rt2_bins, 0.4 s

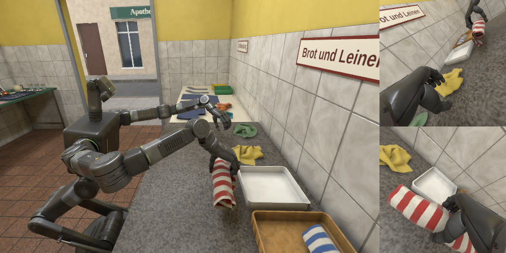R 665 -287 135, 0 0 -100, 100 -2 0, 61, tips 18 -2 124, 21 74 126, 4 73 126, -13 71 121, -28 69 109. L 742 158 110, 24 -35 -91, -51 75 -42, 50, tips 15 -14 125, 21 -80 126, 4 -79 126, -13 -80 121, -28 -82 109. Base. Camera 525 -892 604, 1 91 -41, 100 -3 -3

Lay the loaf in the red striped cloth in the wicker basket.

0 128 128 128 128 128 128 132 128 128 128 128 128 128 128 128 128 128 128 128 128 128 128 128 128 128 128 128 128 121 128 128 128 128 128 128 128 128 128 128 128 128 128 128 128 131 120 128
